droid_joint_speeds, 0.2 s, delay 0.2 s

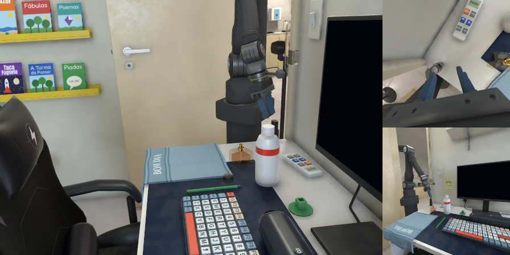R joints -38 15 127 28 33 -80, 247 247 135, -5 28 -96, 100 8 -3, 50. Camera 1224 712 464, -71 -62 -33, -64 77 -5

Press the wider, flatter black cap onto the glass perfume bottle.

[0.27, 0.43, -0.58, -0.23, 0.28, 0.26, 0.55]
